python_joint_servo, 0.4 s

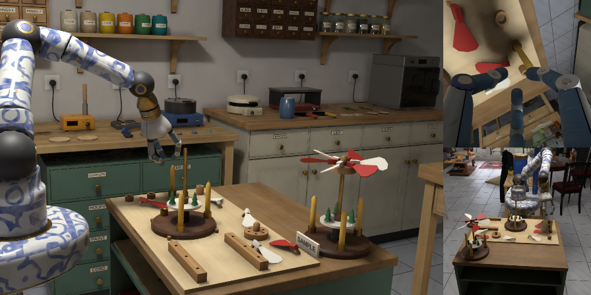R joints 94 -41 103 113 64 47 -55, 508 239 145, 37 18 -91, 76 51 41, 30, tips 0 -23 147, 20 11 147, -20 11 146. Torso joints 540. Base. Camera 0 -1167 519, 43 87 -22, 90 -44 4
arm.servo_j([1.647, -0.708, 1.797, 1.969, 1.123, 0.814, -0.964])
arm.gripper.move(0.030)
arm.move_thumb(0.000, -0.023, 0.147)
arm.move_index(0.020, 0.011, 0.147)
arm.move_middle(-0.020, 0.011, 0.146)
torso.move(0.540)
base.move(0.000, 0.000, 0.000)

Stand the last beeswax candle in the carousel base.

arm.servo_j([1.677, -0.732, 1.830, 1.922, 1.169, 0.823, -0.885])
arm.move_thumb(0.000, -0.022, 0.147)
